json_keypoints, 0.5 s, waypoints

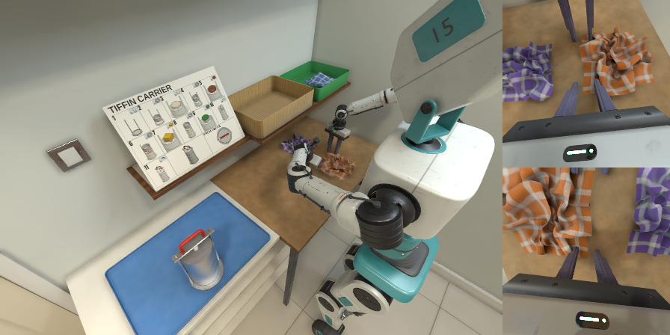R 472 -417 13, 0 0 -100, 99 -14 0, 38. L 476 -252 18, -1 -65 -76, -100 0 1, 38. Base. Camera 30 641 900, 54 -49 -69, -70 -71 -5
{"right": {"points": [472.2, -416.3, 133.2, 442.8, -412.6, 13.3, 500.7, -420.5, 13.1]}, "left": {"points": [477.3, -174.4, 109.3, 447.2, -252.1, 18.1, 505.6, -251.9, 17.3]}, "base": [0.0, 0.0, 0.000]}

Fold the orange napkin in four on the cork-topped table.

{"right": {"points": [466.7, -416.4, 129.2, 440.3, -413.1, 9.3, 492.3, -420.2, 9.1]}, "left": {"points": [472.1, -174.7, 106.8, 444.2, -251.6, 15.1, 497.2, -251.5, 14.2]}}
